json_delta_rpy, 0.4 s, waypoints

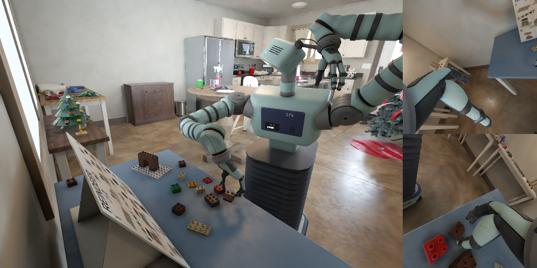R 544 -50 782, 1 -15 -99, -5 99 -15, 42, tips 12 12 104, 20 66 105, 5 67 105. L 330 152 1136, 0 0 -100, -82 -57 0, 81, tips 13 10 103, 18 -89 104, 3 -90 105. Base. Camera 1060 188 1194, -77 -54 -34, -58 82 0

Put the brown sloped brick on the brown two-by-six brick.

{"right": {"position": {"x": -1.6, "y": -1.2, "z": -18.0}, "thumb": {"thumb_x": 0.2, "thumb_y": 0.6, "thumb_z": 0.0}, "index": {"index_x": 0.0, "index_y": 0.5, "index_z": 0.0}, "middle": {"middle_x": -0.1, "middle_y": -0.2, "middle_z": 0.0}}, "left": {"position": {"x": -0.1, "y": -0.7, "z": 0.1}, "rotation": {"roll": -0.1, "pitch": 0.1, "yaw": 0.0}}}
